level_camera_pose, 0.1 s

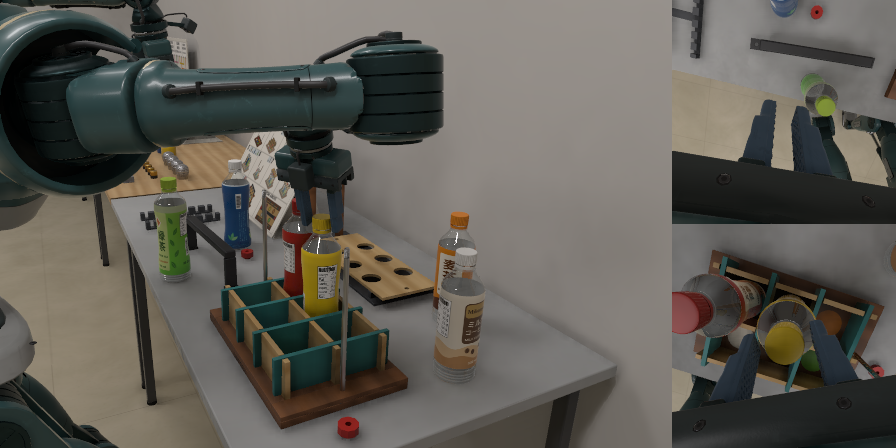R -16 292 844, 13 97 21, 85 -1 -52, 46. L -350 150 1179, 10 98 14, 47 8 -88, 16. Base. Camera 1262, 1 33 94, 100 -2 0
R496573461513597521585499448046 L413537545510598514547508412016 B500500500

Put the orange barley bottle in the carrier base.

R497567461514597521585500447046 L413538545
